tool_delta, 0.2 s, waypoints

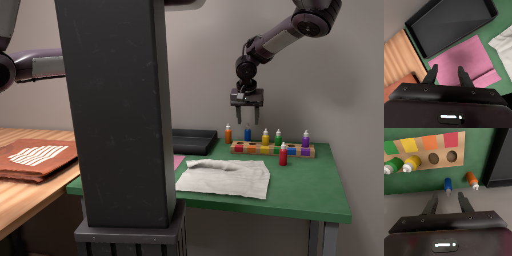R 190 329 1167, 9 95 30, -96 0 28, 50. L -182 271 1030, 3 94 34, 63 24 -73, 50. Base. Camera 416, -1 29 96, 100 4 0

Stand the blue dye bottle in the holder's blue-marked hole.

R506500527500500499486 L500500500 B500500500
